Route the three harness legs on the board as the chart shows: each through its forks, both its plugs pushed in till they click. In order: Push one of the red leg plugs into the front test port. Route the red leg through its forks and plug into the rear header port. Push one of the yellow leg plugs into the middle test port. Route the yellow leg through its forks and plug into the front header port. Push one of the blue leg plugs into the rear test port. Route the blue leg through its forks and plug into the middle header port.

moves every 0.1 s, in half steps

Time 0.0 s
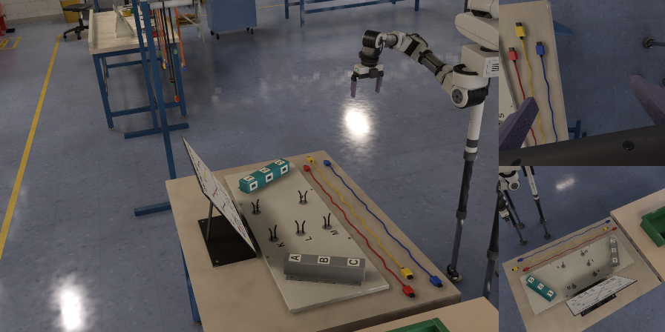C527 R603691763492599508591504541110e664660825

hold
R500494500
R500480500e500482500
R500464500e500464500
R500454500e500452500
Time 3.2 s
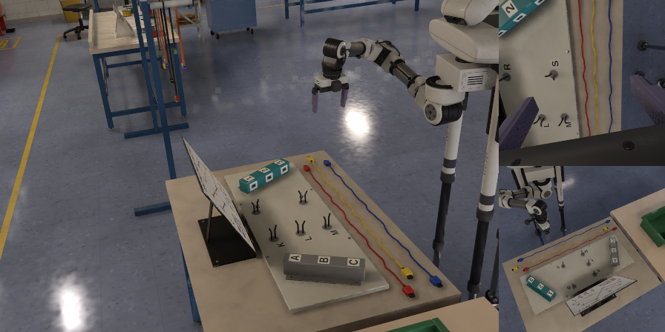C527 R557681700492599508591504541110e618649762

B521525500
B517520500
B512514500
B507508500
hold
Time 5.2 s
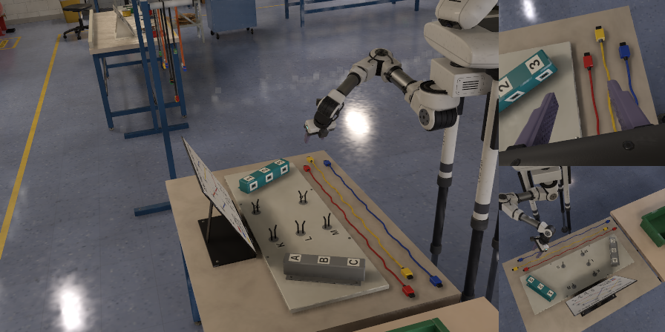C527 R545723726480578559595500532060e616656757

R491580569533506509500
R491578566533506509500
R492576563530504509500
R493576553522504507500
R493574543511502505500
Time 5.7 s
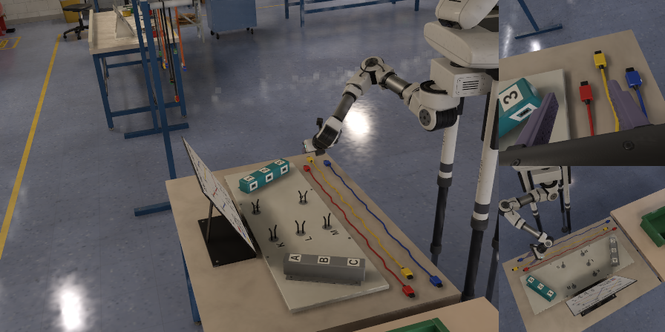C527 R543741740478561576596499528060e610664757

R491570533504500502500
R492562527
R496540515
hold
hold
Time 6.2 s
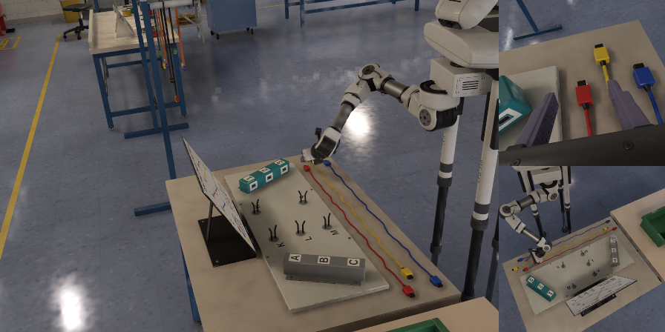C527 R541753746478560577596500528060e608672758

hold
hold
R496514508500500500477
R492526513
R491534516500498500500
R491532516500496500500
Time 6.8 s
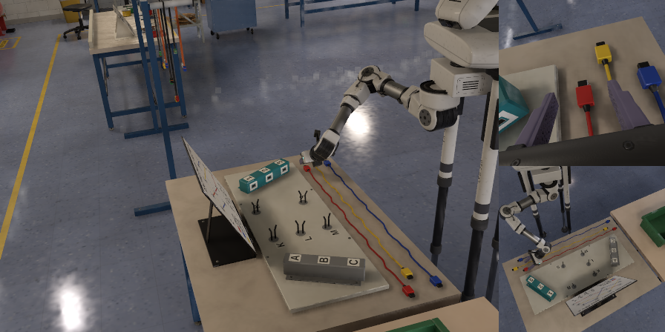C527 R540756747478560577596500528060e608674758

R492534517
R491534516
R492538517
R494538516
R498526511
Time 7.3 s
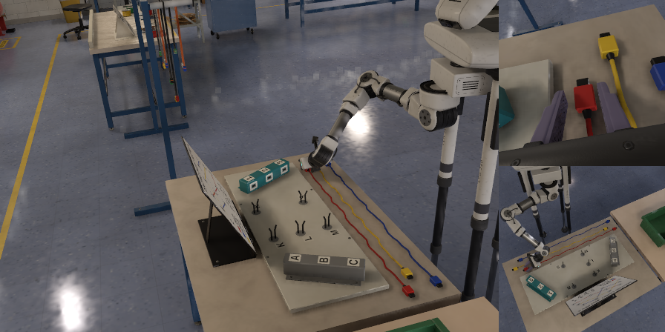C527 R538766752476560577596500530037e607680758

hold
hold
R500498500500498500463
hold
R500500500
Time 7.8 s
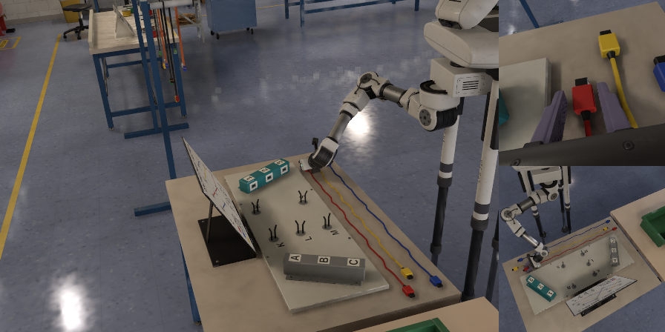C527 R538768753476560577595500530037e607680758

hold
hold
hold
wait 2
R498460487500488500500
R497420473500476500500e522428504
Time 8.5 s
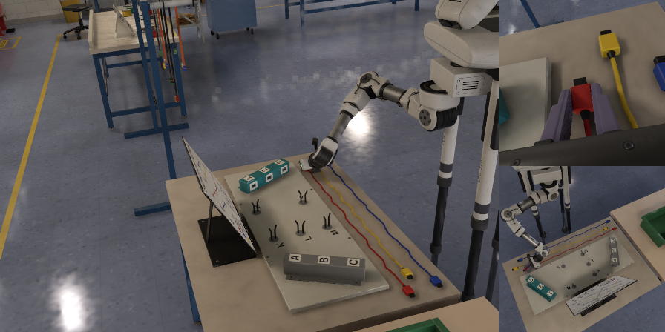C527 R538766752474560576594500533023e608678758

R494400463500470500500
R495416460500468500500
R479460451500468500500
R465502444500468500500
R447530439500472500500
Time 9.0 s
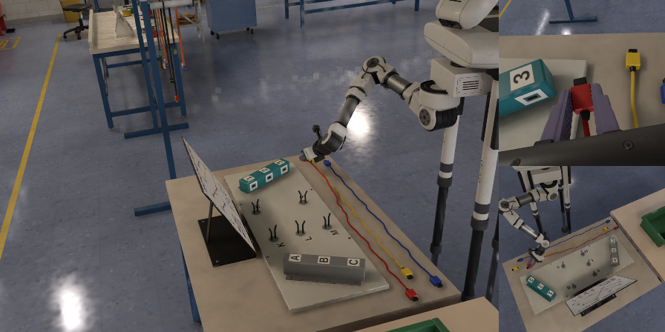C527 R534750740454559566582500557023e612665758

R439536442500476500500e449528479
R441534448500480500500e450528476
R452528458500486500500e459524479
R473518475498492501500e477516487
Re492504496
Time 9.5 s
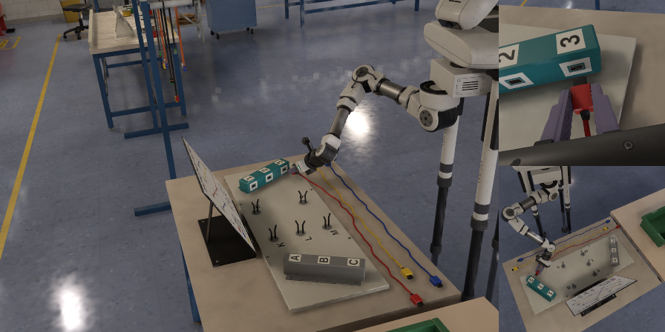C527 R521758729445559558572500569023e601671753

R500500500
R500500500
hold
R495500503
R491500511
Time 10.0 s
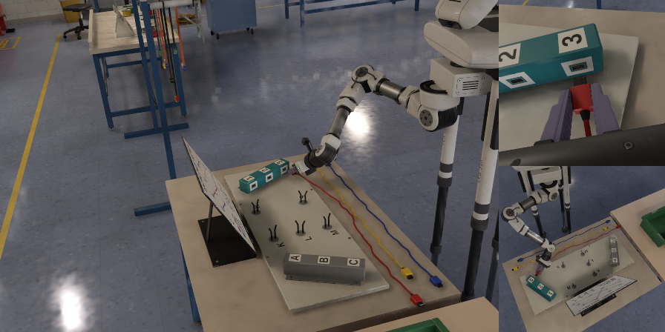C527 R521758729444559558572500569023e601671753

R485502517
R483502518498498501500
R487502516
R491504511
R494506506
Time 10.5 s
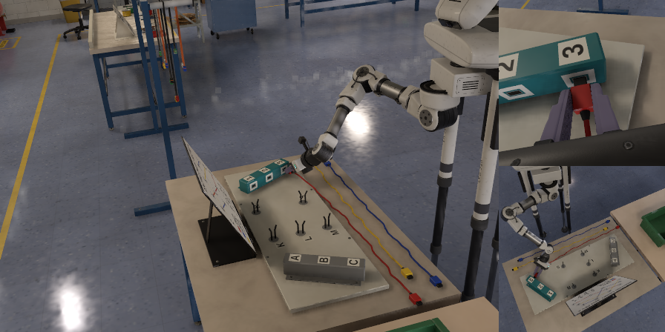C527 R518759733444560557572501570023e602672754

R495508503
R492504506
R489502512
R483500518
R480500521
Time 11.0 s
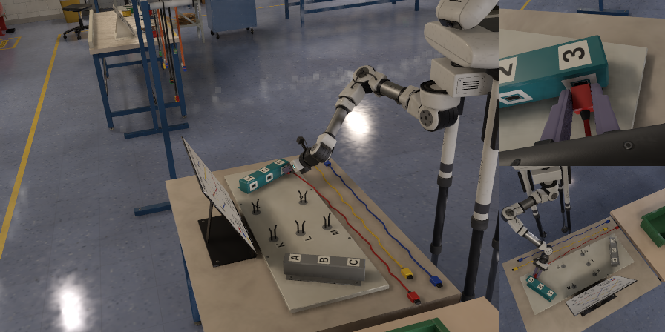C527 R516759734444560557572501570023e602672754

R480500521
hold
R492500510
R500500500
R505500497
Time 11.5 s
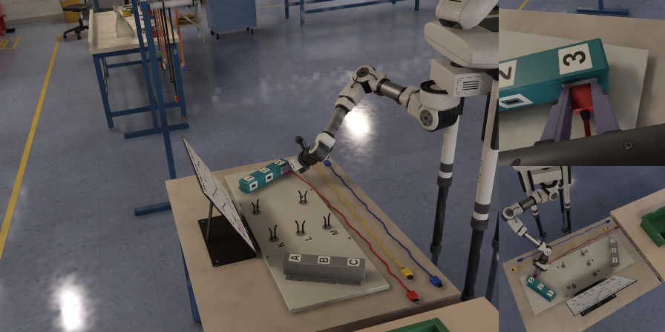C527 R515759735444560557572501570023e602672754

hold
hold
R503500501500500500514
R501500502
hold
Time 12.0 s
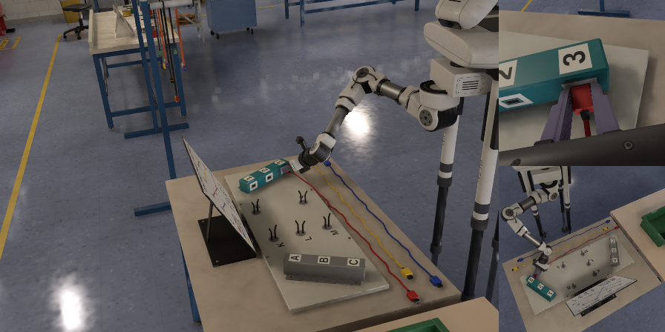C527 R515759735443559557571502570023e602672754

R502494499
R509462489e506466498
R518426476e512442497
R522414461500496500500e515436494
R517430447501492497500
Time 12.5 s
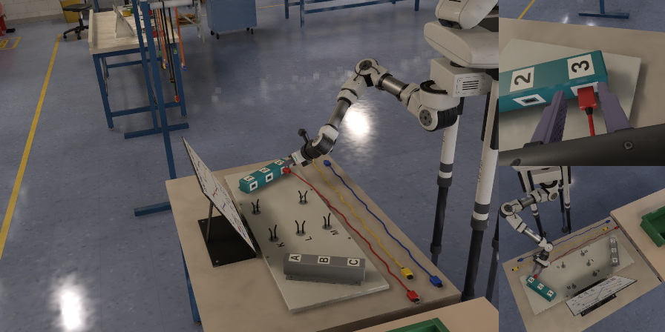C527 R518747730442559556571502571037e604663754

R510456428501480497500
R500474411501468497500
R496488397499460498500e485484486
R493492394499458498500e480484482
R494496391499458498500e477490480
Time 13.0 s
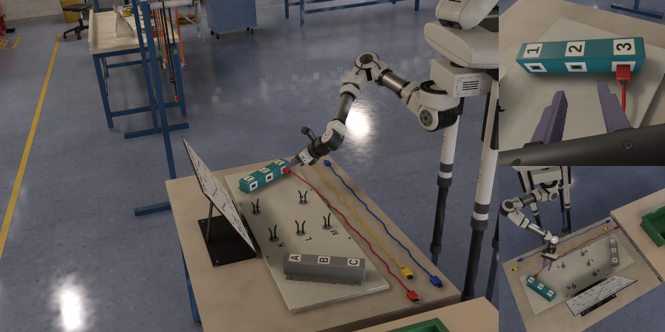C527 R519740708431560539549500587037e602657750

R495496390501458497500e475496481
R494496388501458497500
R495496390499458498500e479528495
R497498391499460498500e478530493
R498496390499460498500e475516488
